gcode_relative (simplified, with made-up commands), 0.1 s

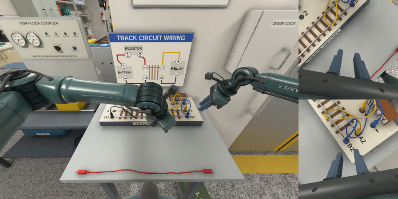R 539 -255 960, 28 36 -89, 91 -39 12, 26. L 423 -62 971, 39 -29 -88, -81 -55 -17, 26. Base. Head 0 37. Camera 116 0 1318, 80 0 -60, 0 -100 0

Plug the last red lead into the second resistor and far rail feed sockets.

T1 G91 G1 X-16.2 Y1.6 Z0.2 A-3.4 B1.4 C1.0 S25.8
T2 G91 G1 X-12.9 Y18.8 Z1.4 A3.7 B1.6 C-1.4 S25.8
